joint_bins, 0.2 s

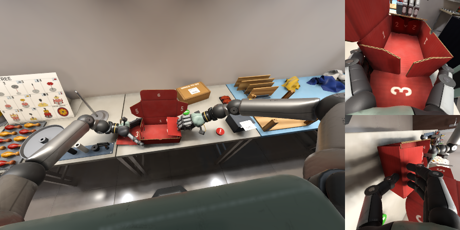R joints 81 60 -115 106 -16 25 52, 485 -117 79, 6 83 -55, 4 55 84, 16, tips 0 -16 144, 23 17 146, 0 17 146, -23 17 146. L joints 39 41 -52 71 -66 37 103, 513 109 40, -7 -94 -32, -100 5 7, 126, tips 0 89 137, 23 -81 142, 0 -79 144, -23 -79 143. Torso joints 742. Base. Head -9 52. Camera 129 -12 662, 61 -9 -79, -15 -99 0

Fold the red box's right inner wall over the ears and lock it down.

143 120 126 137 104 105 138 51 128 125 129 128 129 129 128 128 128 128 128 129 128 128 127 127 128 128 127 255 128 118 132 128 134 131 128 134 130 128 134 130 129 128 128 128 128 128
